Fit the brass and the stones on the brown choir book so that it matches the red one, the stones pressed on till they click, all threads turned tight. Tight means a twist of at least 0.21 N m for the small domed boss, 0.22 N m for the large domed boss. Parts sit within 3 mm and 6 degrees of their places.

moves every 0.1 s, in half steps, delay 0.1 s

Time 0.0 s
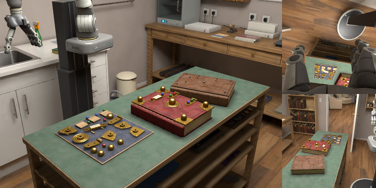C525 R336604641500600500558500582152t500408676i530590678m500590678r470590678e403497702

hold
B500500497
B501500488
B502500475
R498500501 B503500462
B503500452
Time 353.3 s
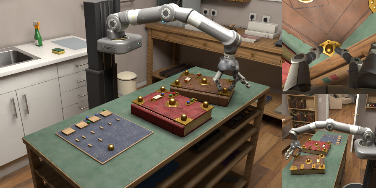C525 R621662628500600500597500524035t500469676i530625657m500528678r470624657e543566681

R500500500500400500500
R500500500500416500500
R499500498500456500500
hold
hold
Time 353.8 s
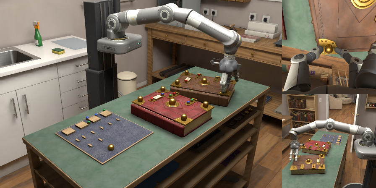C525 R621662628500600500553500585035t500469676i530625657m500528678r470624657e541566679

Rt500503500m500498500
Rt500506500m500495500
hold
Rm500495500
Rt500504499i500499501m500495499r500499501
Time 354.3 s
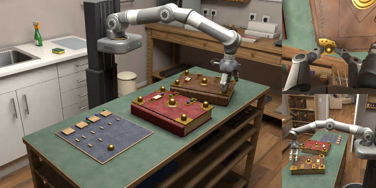C525 R621662628500600500553500585028t500474676i530625657m500525678r470624657e541566679

Rt500509497i500495504m500488496r500494505
Rt500514495i500493506m500481493r500493506
R498498501500506500500t500512495i500493506m500482493r500492506
R498498501500518500500t500512496i500492506m500483494r500492506
R500498500500550500500t500511496i500492506m500484494r500492506
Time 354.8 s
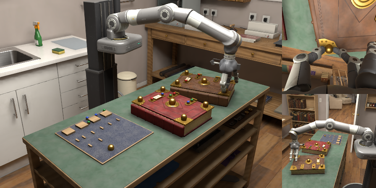C525 R621662628500600500557500583022t500477675i530618663m500522677r470616664e541566679

R500498500500582500500t500510497i500492506m500485495r500492505
R498498501500596500500i500492505r500492505
R498498501500598500500i500492505r500492505
R498500501500600500500t500509497i500494504m500485495r500492505
R498500501500604500500t500508497i500493504m500486495r500492505
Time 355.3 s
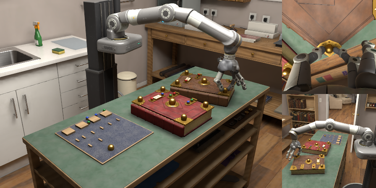C525 R621662628500600500599500517022t500477675i530606671m500522678r470605671e542566681

R498500501500604500500t500507498i500495502m500488496r500494503
R498500501500604500500t500506498i500498501m500489496e512502517
R498500501500606500500i500497501
R496500501500606500500i500496502r500498501
R496500501500604500500i500497501m500488496r500497501
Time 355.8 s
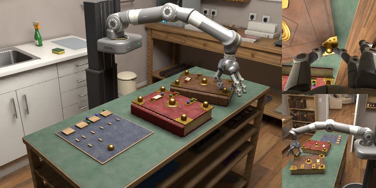C525 R621662628500600500567500426023t500477675i530599674m500523678r470597675e545566685

R496500501500604500500t500507498i500497501m500486495
R498500501500604500500i500497501m500485495
R496500501500604500500
R496500501500604500500
R496500501500606500500m500487496
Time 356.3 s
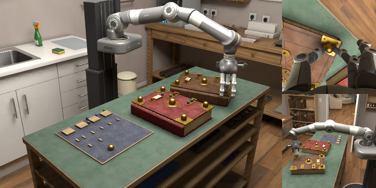C525 R621662628501600500475500403022t500477676i530595676m500523678r470594676e547567689

R499502503500606500500t500506498m500489496
R499502503502604499500t500505498m500491497
R499502503502604499500t500504499m500493498r500501500
R499502503501604502500i500502499r500503499
R499502503501578502500
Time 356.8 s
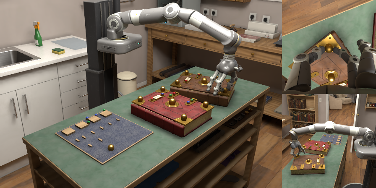C525 R621662628501600500405501469022t500476676i530595676m500522677r470595676e549569692

R499502498500534500500t500506498m500492498r500500499
Rt500505498m500493498
Ri500501499m500494498r500501499
Rt500504499i500503499m500495499r500504499
Rt500502500i500501500m500498500r500501500
Rt500499500i500499501m500499500r500498501
Rt500498500m500501500
Rt500497500m500503500
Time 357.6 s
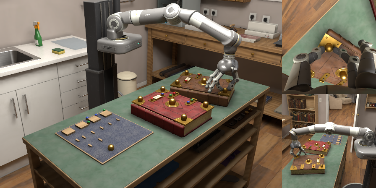C525 R621662629501600500400501494023t500475676i530598675m500522678r470597675e550570693

Rt500496500i500499500m500504500
R500500500
hold
Ri500513493m500501500r500513493
R500500500499496503500i500520489m500501500r500517491
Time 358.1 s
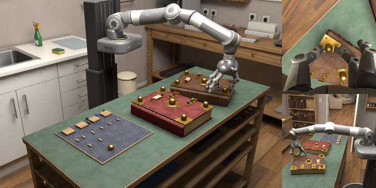C525 R621662628500600500400500494032t500471676i530596675m500526678r470596675e550570693

R499500498498488507500i500520488r500516490
R499500498500488506500i500515489m500501500r500516489
Ri500510492r500513490
hold
Ri500504497
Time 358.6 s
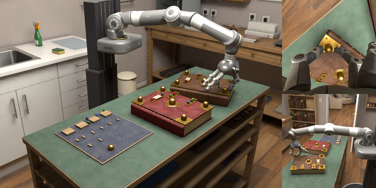C525 R621662628497600500401497487033t500471676i530622659m500527678r470622659e550573692

Rt500502500m500499500r500503497
Rt500506500m500495500r500503497
hold
Rt500502500m500495500
Rt500502499m500499500
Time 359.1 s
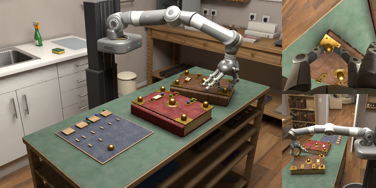C525 R621662628497600500401497487026t500474676i530623659m500523678r470621660e550573692

Rt500512496i500500499m500484494r500502498
Rt500526489i500497503m500465483r500499501
Rt500537482i500494505m500452470r500495504
Rt500535482i500493506m500453471r500493506
R497500499500506500500i500492506m500454472r500492506
R499500498498516501500t500533483i500493505m500455473r500493505
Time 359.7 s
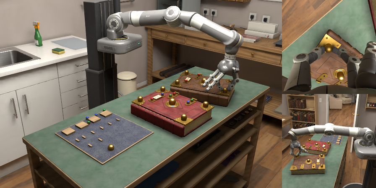C525 R621662628497600500401497487020t500476675i530617664m500520677r470616664e550573692

R499498498498540501500t500533484i500495503m500456474r500495503
R497498499500568500500
R499500498500584500500
R497500499500590500500
R497498499500568500500
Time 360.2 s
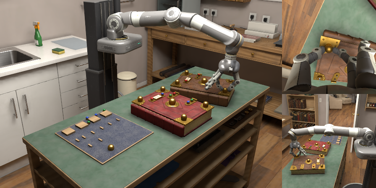C525 R621662628497600501406497533020t500477675i530603673m500520677r470603673e550576691

R497500499500532500500
hold
hold
R497498499500528500500
R498498501500550500500
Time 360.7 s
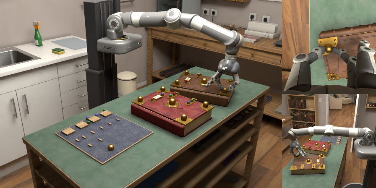C525 R622662628497600502420497560020t500477675i530603674m500520677r470602674e550576691

R498498501500538500500
R496500499t500532484i500505497m500457475r500505497
hold
hold
R495500498498530501500
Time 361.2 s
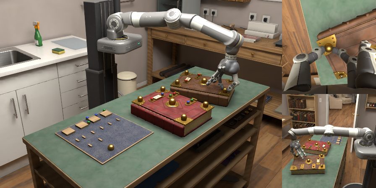C525 R622662628498600503436497577019t500477675i530605672m500519676r470605672e550577692

R495500498498552501500
R496502499500538500500
R493504498501516502500
hold
hold
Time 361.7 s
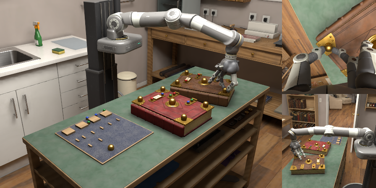C525 R622662628499600503457497590018t500477675i530607671m500518676r470607671e551577692

Rt500525489m500467484
Rt500509497m500488496
Rt500499500m500501500
R493504498t500498500m500502500
Rt500498500m500503500
Rt500497500m500503500
Rt500496500i500508494m500506501r500508494
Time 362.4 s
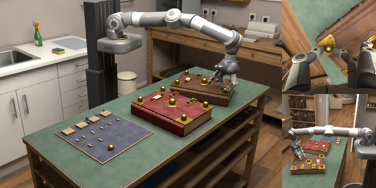C525 R621662628498600503458497591025t500473676i530607671m500521676r470607671e551577692

Rt500496500i500511492m500507501r500511492
Rt500498500i500509493m500505501r500509494
Rr500513490
R500496500i500509492m500501501r500510492
R497476497500496500500i500509493
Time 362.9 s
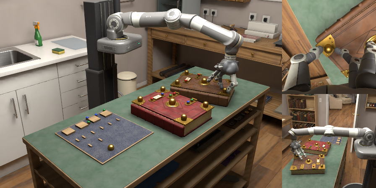C525 R621662628498600503458497591035t500469676i530616665m500528677r470617664e551577692

R488458490499490498500
R460460472501472497500i500503497r500502498
R434472453503452497500e486448497
R419486440504438494500r500503497e479450484
R413496436504434494500
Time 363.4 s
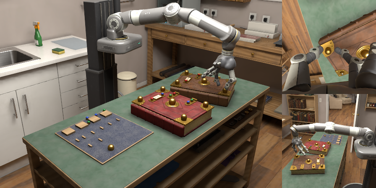C525 R613654622499600503440497580036t500469676i530624657m500529678r470622659e549567693

R411502436505434496500
R413504436508432497500
R412508434508432499500
R412508434506434498500
R413508436506434498500
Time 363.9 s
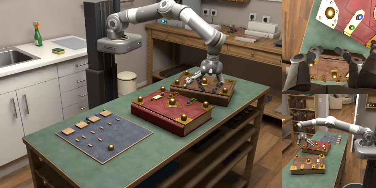C525 R589655605500600509404497527036t500469676i530624657m500529678r470622659e540560680

R414506437506432500500
R413508436507432502500
R413508436507434502500
R416508437507434502500
R416510437506432504500
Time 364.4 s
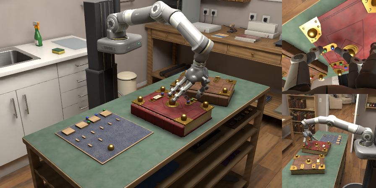C525 R565657587493599513407498464036t500469676i530624657m500529678r470622659e527564664

R416508437506432504500
R414508437506434504500
R414508437504434505500
R414508437504432505500
R416508439502432506500
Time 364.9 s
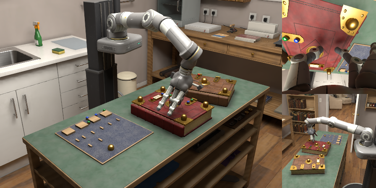C525 R541659570481598510447499415036t500469676i530624657m500529678r470622659e516573652

R414508437500434506500
R414508439501434508500
R414508437501432508500
R414508437498432507500
R414506439496432506500
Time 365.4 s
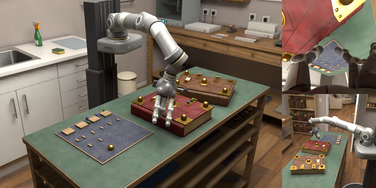C525 R517662552473596497509500400036t500469676i530624657m500529678r470622659e507574646

R414504439496432506500
R414506439496434506500
R412510438496434506500
R412508438493432505500
R411510441493432505500
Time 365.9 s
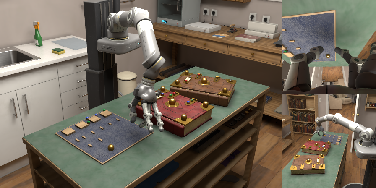C525 R493664535475594478567500426036t500469676i530624657m500529678r470622659e494567643

R413514440492434503500
R420522444492440503500
R431526450494448500500
R454530466496464499500
R472530482496480499500
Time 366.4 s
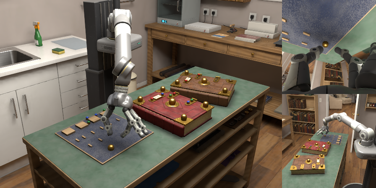C525 R471669519490592462597501476036t500469676i530624657m500529678r470622659e472569637

R491520493
hold
hold
hold
R500512494
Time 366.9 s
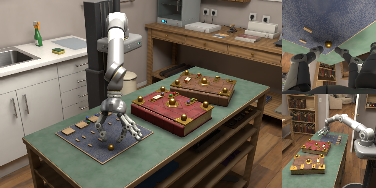C525 R467673517494591460599500485036t500469676i530624657m500529678r470622659e468573636

R499524490
R496530489
R497524491499500498500
R500516494
R501508496
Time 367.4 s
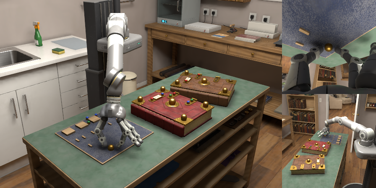C525 R466679514495592460599499485036t500469676i530624657m500529678r470622659e467581635

R499504498
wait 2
R500502500t500504500m500495500r500503498
hold
Rt500504500m500495500
Rt500504500m500495500
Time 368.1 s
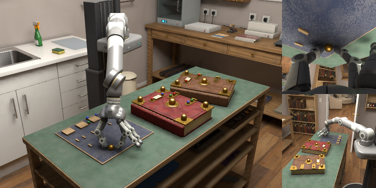C525 R466679514494591460599500485030t500471676i530624657m500525678r470623658e467584635

Rt500504500
Rt500504500
Rt500504499i500499501m500493498r500499501
Rt500510496i500496504m500483493r500494505
Rt500516494i500493506m500474489r500493506
